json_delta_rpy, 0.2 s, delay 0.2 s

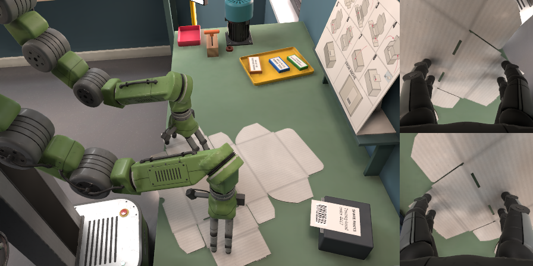R 570 -328 843, 0 0 -100, 29 96 0, 126, tips 18 -74 147, 18 74 147, -18 74 147, -18 -74 147. L 503 -39 843, 0 0 -100, -68 73 0, 126, tips 18 74 147, 18 -74 147, -18 -74 147, -18 74 147. Base. Camera 505 -746 1633, 5 69 -72, 99 -15 -8

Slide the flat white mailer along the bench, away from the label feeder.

{"right": {"position": {"x": -6.8, "y": 6.6, "z": -4.5}, "rotation": {"roll": 0.0, "pitch": -0.2, "yaw": -0.9}}, "left": {"position": {"x": -1.6, "y": 7.5, "z": -4.6}, "rotation": {"roll": 0.4, "pitch": -0.1, "yaw": -1.0}}}
